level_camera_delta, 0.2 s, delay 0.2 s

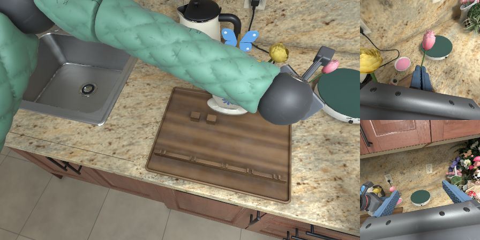R 419 278 95, 34 7 94, 94 -7 -34, 110. L 266 439 358, 54 59 59, 56 27 -78, 2. Camera 631, -6 84 54, 100 7 0

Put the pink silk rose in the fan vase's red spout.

R500500500 L506487524536498504503
